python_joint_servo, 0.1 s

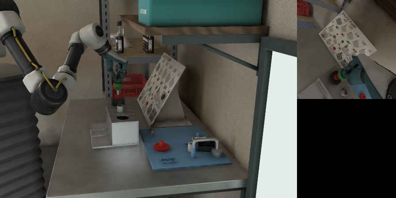R joints 1 38 136 22 -97 37, 392 -329 213, 1 0 -100, 97 -25 1, 0, tips 13 44 123, 20 48 125, 4 48 124, -10 41 57, -22 41 51. Torso joints 394. Base. Camera -487 -1278 517, 72 63 -29, 66 -75 0
arm.servo_j([0.015, 0.667, 2.381, 0.386, -1.686, 0.654])
arm.gripper.move(0.000)
arm.move_thumb(0.013, 0.044, 0.123)
arm.move_index(0.020, 0.048, 0.125)
arm.move_middle(0.004, 0.048, 0.124)
arm.move_ring(-0.010, 0.041, 0.057)
arm.move_little(-0.022, 0.041, 0.051)
torso.move(0.394)
base.move(0.000, 0.000, 0.000)

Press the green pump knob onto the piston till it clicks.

arm.servo_j([0.012, 0.683, 2.382, 0.400, -1.689, 0.668])
arm.move_thumb(0.017, 0.054, 0.117)
arm.move_index(0.021, 0.046, 0.123)
arm.move_middle(0.005, 0.047, 0.121)
arm.move_ring(-0.010, 0.041, 0.058)
arm.move_little(-0.021, 0.041, 0.052)
